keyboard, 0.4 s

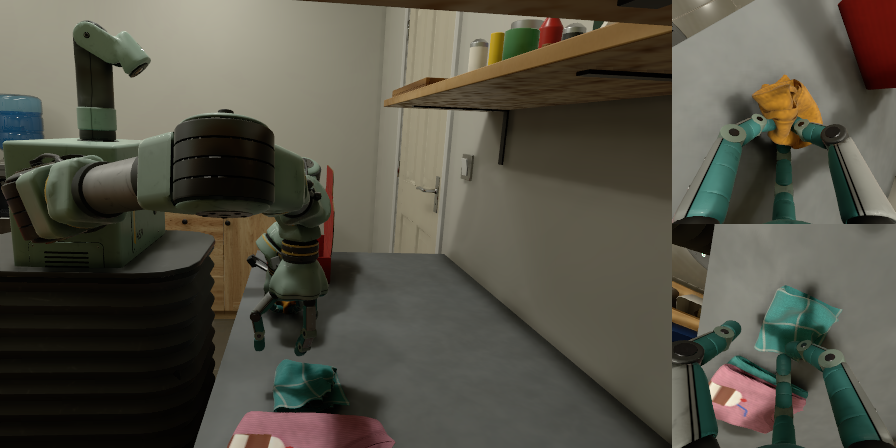R -50 352 708, 0 100 0, 100 0 2, 38, tips 0 -61 146, 9 5 146, -9 5 147. L -103 421 1055, 2 79 61, 3 -61 79, 12, tips 0 13 148, 13 -8 148, -11 -7 147. Base. Camera 443, 1 20 98, 100 -4 0

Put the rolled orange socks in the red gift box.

L> r1 w1 x12 thumb 0 -3 -2 index -4 2 -2 middle 4 2 -3
